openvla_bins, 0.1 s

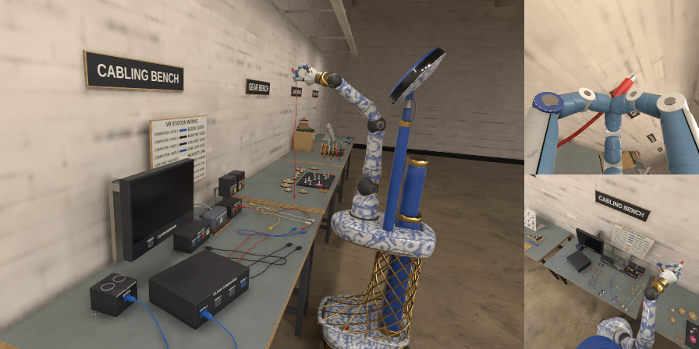R 179 -553 1758, -74 -33 59, 65 -60 47, 0, tips 0 -8 134, 5 3 131, -7 6 134. Base. Camera 702, 6 -97 -24

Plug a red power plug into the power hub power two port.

121 131 118 128 123 127 24 128 128 128 128 128 128 128 128 128 128 128 128
